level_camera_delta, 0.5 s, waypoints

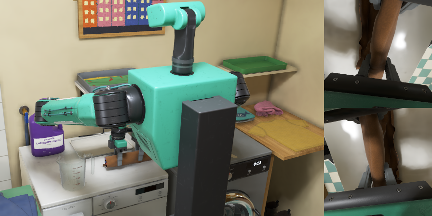R -69 951 1684, -7 99 -15, -48 10 87, 27. L -166 951 1632, 1 100 -9, 46 -9 -88, 33. Base. Camera 991, 2 38 93, 100 -5 0

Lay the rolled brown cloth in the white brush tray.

R503489493493500496499 L503490494493499496499
